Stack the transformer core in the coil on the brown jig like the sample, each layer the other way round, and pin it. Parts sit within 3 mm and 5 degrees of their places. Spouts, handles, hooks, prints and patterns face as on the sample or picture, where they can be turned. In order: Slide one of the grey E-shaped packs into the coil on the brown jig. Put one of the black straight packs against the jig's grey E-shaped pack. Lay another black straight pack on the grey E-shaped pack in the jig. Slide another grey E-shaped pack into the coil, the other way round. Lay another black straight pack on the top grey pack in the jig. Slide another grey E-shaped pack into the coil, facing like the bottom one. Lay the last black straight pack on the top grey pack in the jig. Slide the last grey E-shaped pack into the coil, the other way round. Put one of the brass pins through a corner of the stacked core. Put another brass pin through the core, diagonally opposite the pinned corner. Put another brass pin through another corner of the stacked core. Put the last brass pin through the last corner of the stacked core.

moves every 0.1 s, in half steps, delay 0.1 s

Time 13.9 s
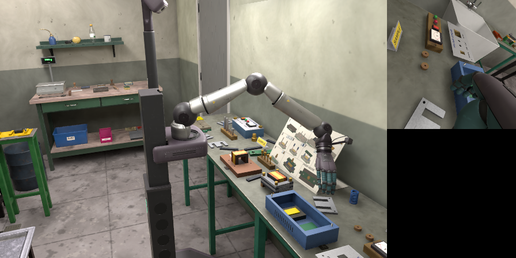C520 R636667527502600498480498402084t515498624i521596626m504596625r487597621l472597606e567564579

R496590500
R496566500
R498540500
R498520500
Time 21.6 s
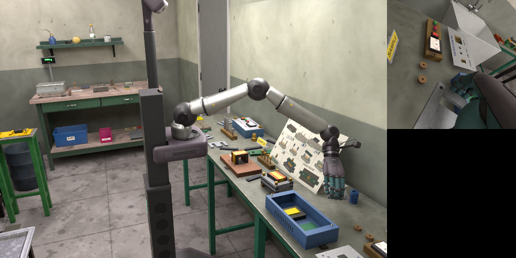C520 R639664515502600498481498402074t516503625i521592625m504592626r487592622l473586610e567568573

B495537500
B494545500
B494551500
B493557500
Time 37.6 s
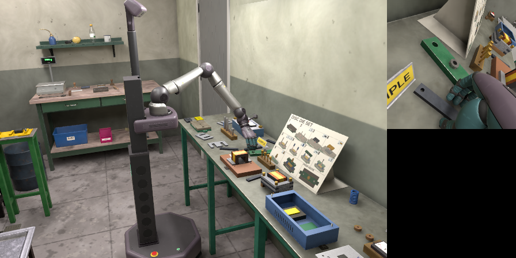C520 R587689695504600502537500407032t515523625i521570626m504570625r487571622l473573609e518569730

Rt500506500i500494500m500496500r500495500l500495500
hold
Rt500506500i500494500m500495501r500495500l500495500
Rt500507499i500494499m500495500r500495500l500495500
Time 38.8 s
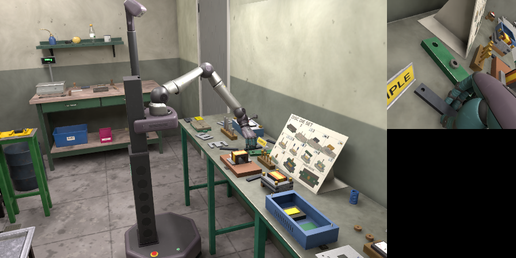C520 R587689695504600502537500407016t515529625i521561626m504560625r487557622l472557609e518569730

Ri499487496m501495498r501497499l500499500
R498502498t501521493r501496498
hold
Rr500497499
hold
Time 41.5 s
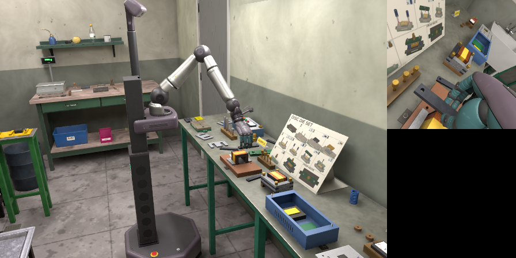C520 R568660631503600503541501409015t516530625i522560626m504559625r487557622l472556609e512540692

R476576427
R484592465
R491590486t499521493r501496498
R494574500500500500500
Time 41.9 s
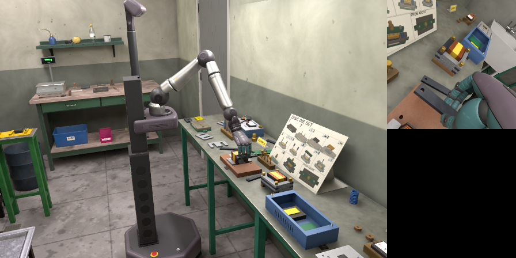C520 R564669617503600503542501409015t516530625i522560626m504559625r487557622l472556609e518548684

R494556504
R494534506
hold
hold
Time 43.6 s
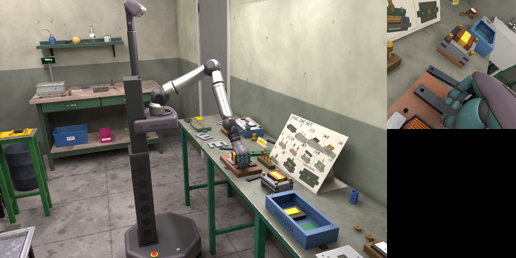C520 R563682617505600502541500409015t515530625i522560626m504559625r487557622l472556609e526560689

hold
hold
hold
R498500500
Rt500511497i500493498m500498499r500498499
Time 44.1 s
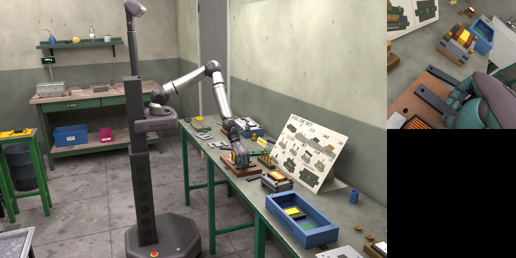C520 R563683617506600502539500408015t515530625i520560626m504559625r488557622l472556609e526561690

Rt501500500i501500500m500500501r500499500
Rt500498500i500502500m500502500r500502500l500502500
R498498500t500497500i499504500m500505500r500505500l500505500
R500494502498500504500t500492499i499511499m500509499r500512500l500511500
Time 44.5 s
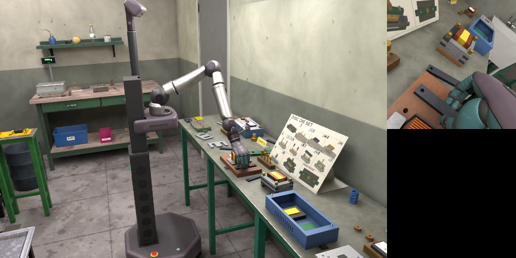C520 R563683617506600502539500408019t515527625i520562626m504560625r488558622l472557609e526561690

R504486504497502510500i500509500m500512500r500512500l500514500
R510478501497502512500t500497500i501505500m500507501l500511500
R516472493t500501500
R521474477498500506500
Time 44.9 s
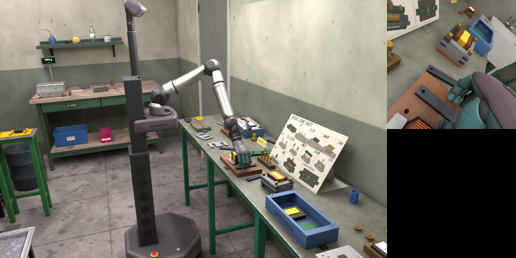C520 R564681618502600501539500408035t515521624i520571626m504571626r488571622l472571609e525560690

R526482459t500502500m500499500
R527494447e496500430
R523506445e499508432
R516516455
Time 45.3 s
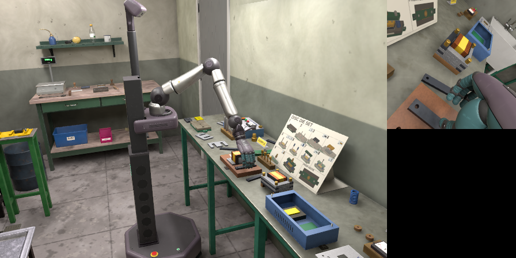C520 R568679612499600500539501408032t515523624i521571626m504570626r488571622l472572609e524557683

R509522472l501501500
R501522488
R498516504
R491510518
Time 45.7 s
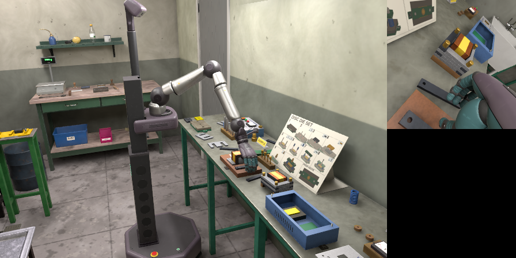C520 R569682607499600500539501408032t515523624i521571626m504570626r488571622l473573609e525560676

R488502533
R486500539
R488498541
R488498537
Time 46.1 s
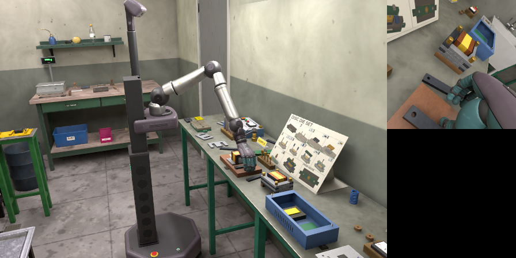C520 R568683611500600500539500408031t515525624i521571626m504570626r488571622l473573609e526561680

R490498531
R489500527t500498500m500498499
R491500520m500496499
R493500514
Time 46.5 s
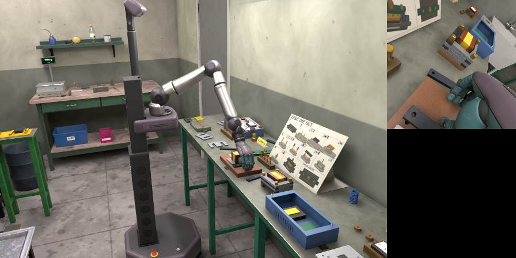C520 R567683616500600500539500408031t515525624i521571626m504571626r488571622l473573609e526561686

Rt499497501m500500499
R496500508m500501500
hold
Rt500497500
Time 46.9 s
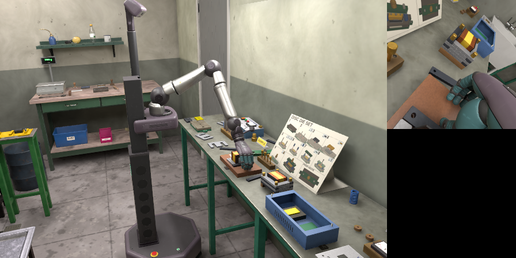C520 R566683618500600500539500408032t515523625i521571626m504570625r488571622l473573609e526561688

hold
Ri501499500
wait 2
R503484484t501484500i500513500m500511500r500512500l500512500
R508464470t501469499i500528499m500518501r500522500l499523498
R508430468t502459496i500534498m500527501r500527501l499528493
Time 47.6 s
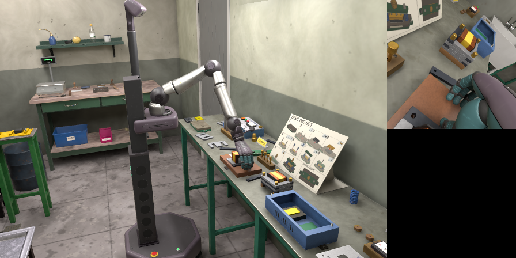C520 R566682617499600500539500408036t515522624i521573626m504573626r488574622l473576610e526560688

R503404484500496500500t502449484i500533492m500531496r500530495l500523489
R495404520502484500500t501475490m500522495r500522494l501515491
R491420557504472500500t498486492i500509495m500515494r500515494
R495450594506460500500t497486491m500508496
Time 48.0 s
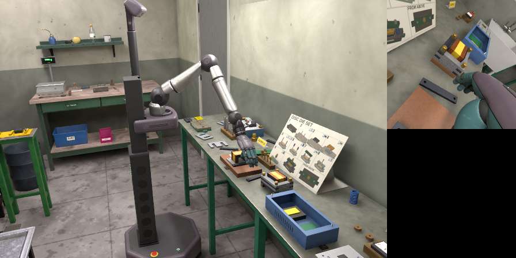C520 R567671613500600500541500409096t516484622i521614620m504609623r488610619l473606601e520550682

R507472608506454500500t499497498l499504497
R530490617506450502500t501503502r500501499
R548496622506450502500t501504502l499503498
R563498627506450502500t501504501l500501499
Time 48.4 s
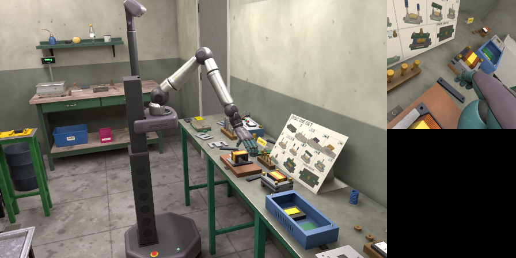C520 R568665629499600503560503420096t515474616i522616618m504616619r488617616l472613596e514542686

R569498631506452502500
R571498631506452502500t500501500
R571498631506452502500
R573498630506450502500e501506448
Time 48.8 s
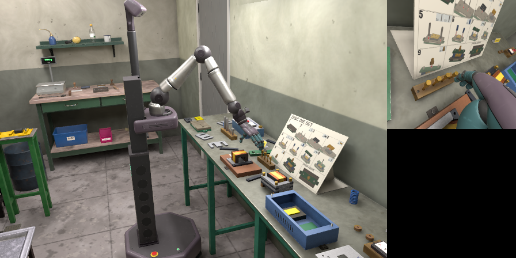C520 R579665649497600505579506439096t515478617i522616618m504616619r488617615l472612597e512540686

R573498630506450504500e507514438
R573498628506452504500e513524433
R573496628506452504500
R573496630506452504500
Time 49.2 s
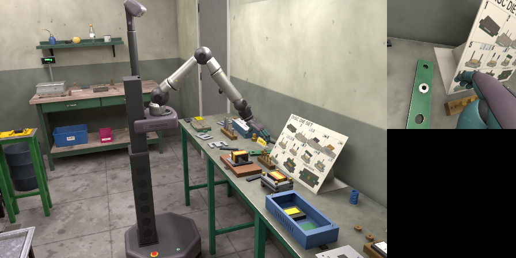C520 R590665669493600507592509462096t515478617i522616618m504617619r488617615l472612597e513542678

R573496630506452504500
R573496630506452504500
R573498630504452504500
R573498630504450504500
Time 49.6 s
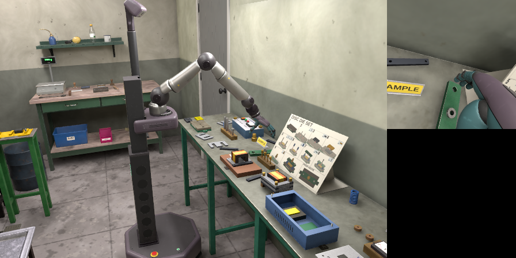C520 R602665689488599507598512487096t515478617i522616618m504617619r488617615l472612597e518550670

R571502629504452504500
R560526613504458504500
R549552592502466502500
R529576559502478502500e539602520
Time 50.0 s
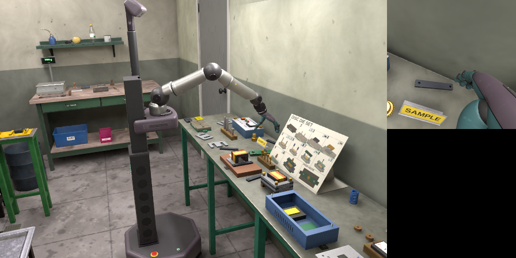C520 R613666709484599505598515513096t515478617i522616618m504617619r488617615l472612596e525564669

R516584531e529586517
R505574510e518564509
R500558502e512548505
R498536500
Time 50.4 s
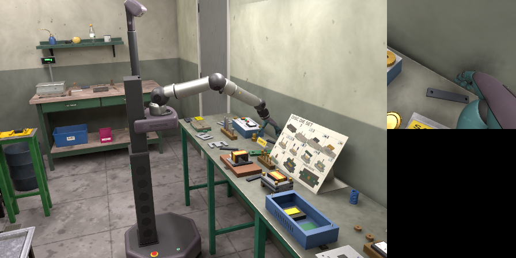C520 R617678716483598504596516522096t515478617i522616618m504617619r488617615l472613596e531578672

R498518500500500498500
hold
hold
hold
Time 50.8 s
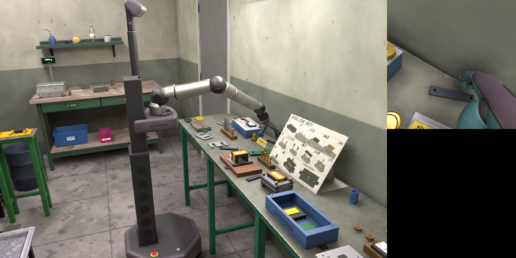C520 R617682716483598504596515522096t515478617i522616618m504617619r488617615l472613596e531581672

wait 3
R498498498
hold
hold
R500510498
R502522498
R502532500
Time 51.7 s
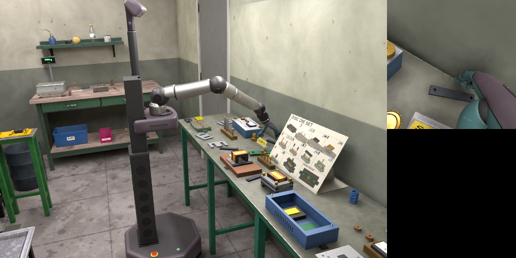C520 R617683716483599504596515522096t515478617i522616618m504617619r488617615l472613596e531581672

R500530500
R492522498
R486510495
R480504493
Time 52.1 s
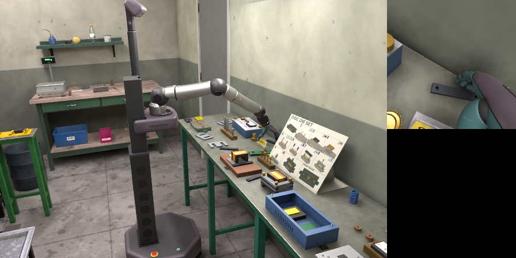C520 R617688716483598504596515522096t515478617i522616618m504617619r488617615l472613596e532585673

R476498491
R472498491
R469498490
R474496491
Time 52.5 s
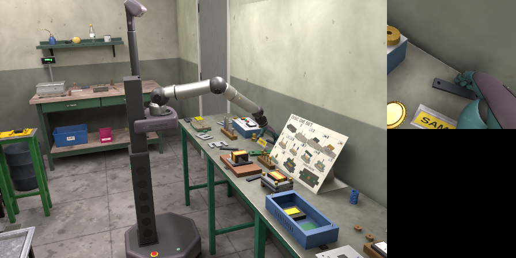C520 R614688715483599504596515522096t515478617i522616618m504617619r488618615l472613596e531582672

R480490495
R488480499
R498470500
R502464500
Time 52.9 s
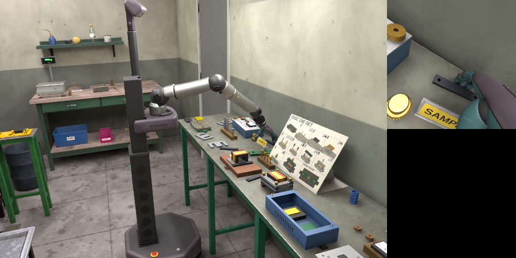C520 R611686714483599504596515522096t515478617i522616618m504617619r488617615l472613596e530578671

R504464500
R502472500
hold
hold
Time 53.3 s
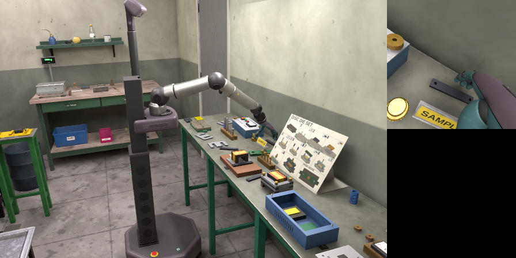C520 R612681714483599504596515522096t515478617i522616618m504617619r488617615l472613596e530576670

R498496500
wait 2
R504492498500498498500t500508505i499487507m500488506r500489506l500484510
R510486497500498496500t500511506
R516482495500498494500i500486505m500488504r500489505l500487507
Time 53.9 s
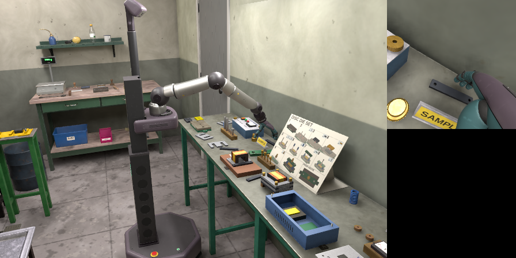C520 R612681714483599504596515522096t515479618i521614620m504614621r488615617l472609599e529575670

R516480497500498494500t500511503i500488502m500490501r500490502l500489504
R516482497500496494500t500510502i500487500m500487500r500487501l500488502
R516484497500496494500i500489500m500487500r500488500l500487501
R516488495500496494500t500506500i500489500m500487500r500489500
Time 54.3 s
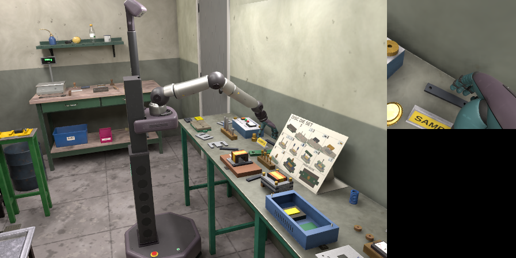C520 R615678714486599504596512524087t515494624i521594626m504597625r488599622l473587610e529575670

R516490495502496494500t500512500i500488500m500488500r500489500l500491499
R516492497502496494500t500512500i500489500m500488500r500489500l500496500
R516496497502496494500t500511500i500488500m500488500r500489500l500496500
R514498497500498494500t500511500i500495500m500490500r500488500
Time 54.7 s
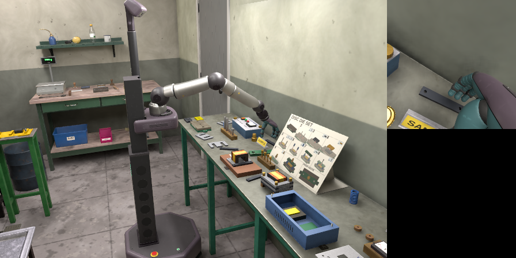C520 R618677713489599504596509526059t515506624i521579626m504581625r488584622l473575609e529576669

R514500497500498494500t500511500i500494500m500496500r500495500
R514500497500498494500t500511500i500497500m500497500r500494500
R514504497500496494500t500503499i500495499
R512506497500496494500t500503500i500499500
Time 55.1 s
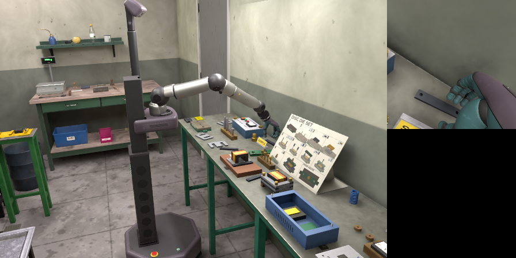C520 R620677713492600504596507527037t515519625i521571626m504572625r488574622l473573609e530577669

R512510497500496494500t500505499i500498499
R512510497t501512498i500495499m500498499
R512512497502498496500t500502500i500499500m500499500
R510516497502498496500t500497501i500503501m500500501
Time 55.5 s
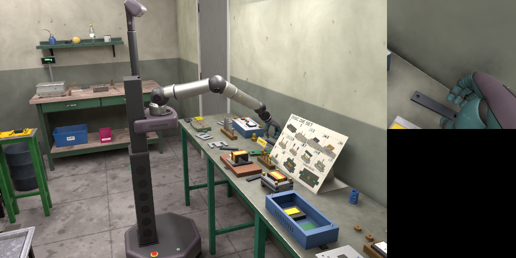C520 R623678712495600503596504529027t515526623i521567625m504570625r488570622l473573609e530580669

R510518497502498496500m500501501
R508520498500498496500
R506522498500498496500
hold
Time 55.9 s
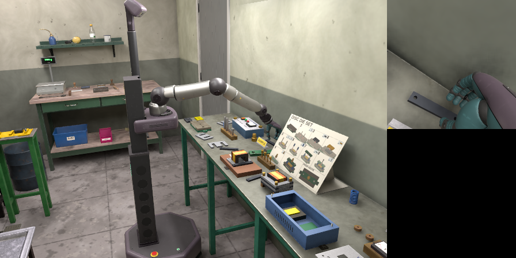C520 R625681712497600504595502530031t515524624i521570625m504570625r488570622l473573609e531584668

hold
hold
hold
R498514500e502520498
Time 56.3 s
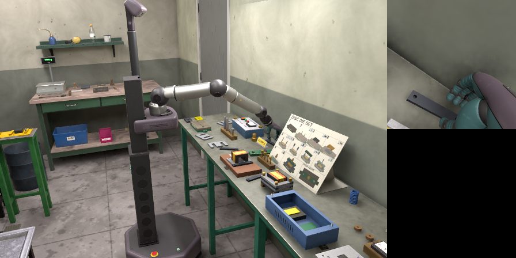C520 R625683712498600504595501531031t515524624i521570625m504570625r488570622l473573609e531585668

R498528500
R498538500
R498534500
R498522500
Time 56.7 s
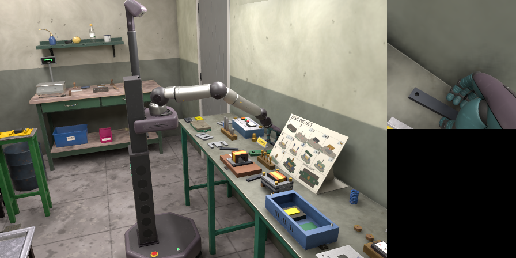C520 R626687712498600504595501531031t515524624i521570625m504570625r488570622l473573609e532589668

hold
hold
hold
Rt500505500i500495500m500495500r500494500l500495500
hold
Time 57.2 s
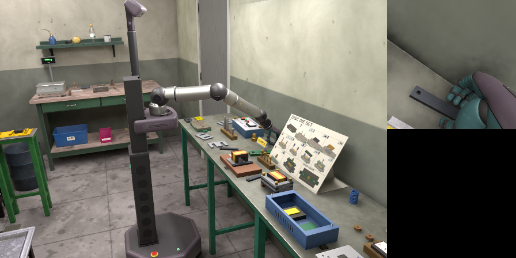C520 R626689712498600504595501531031t515524624i521570625m504570625r488570622l473573609e532591669

R496504500t500505500i500494500r500494500l500495500
Rt500504500i500494500m500496500r500494500l500495500
Rt500504500i500494500m500496500r500494500l500495500
Rt500499500i500494500m500496500r500499499l500495500
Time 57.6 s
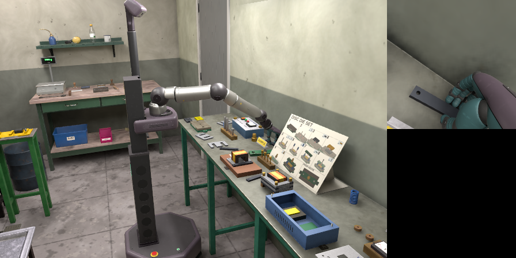C520 R626689712498600504595500531020t515529624i521564626m504565625r488563622l473567609e532591669

Rt500499500i500498500m500496501l500495500
Ri500499499m500495500l500495500
R496504498t500502500i500497499m500499500l500494500
Rt500510497i500494498m500500499
